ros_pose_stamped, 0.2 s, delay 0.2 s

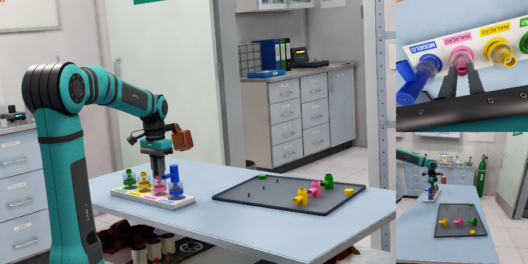R 535 191 87, 0 1 -100, 9 100 1, 20. Camera -708 -1081 530, 74 65 -17, 64 -76 -8
pose: {position: {x: 0.5348, y: 0.1912, z: 0.0873}, orientation: {x: 0.044, y: 0.999, z: 0.003, w: 0.002}}
gripper: {position: 0.0199}

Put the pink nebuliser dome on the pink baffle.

pose: {position: {x: 0.5357, y: 0.1918, z: 0.0911}, orientation: {x: 0.044, y: 0.999, z: 0.002, w: -0.001}}
gripper: {position: 0.0145}
